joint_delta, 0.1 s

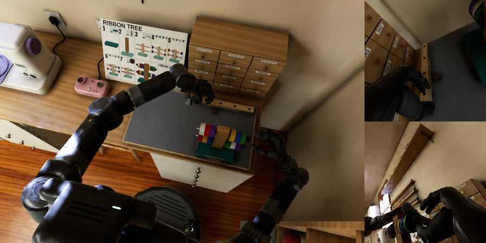R joints 21 25 9 62 138 -88 -43, 462 -273 207, -10 99 3, 69 5 72, 30, tips 15 25 124, 24 69 125, 6 69 125, -10 40 66, -21 39 60. L joints 69 10 -66 56 74 -61 -21, 596 -13 105, -5 3 -100, -51 86 5, 29, tips 15 -25 125, 23 -69 126, 6 -69 125, -10 -40 66, -21 -39 60. Torso joints 319. Base. Camera 100 -119 1059, 36 15 -92, 38 -93 0

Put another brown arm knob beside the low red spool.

R500500500501500500500501t500500500i500500500m500500500r500500500l500500499 L500428505416514531379501t500500500i500501499m500500500r500501500l500500500 B500500500
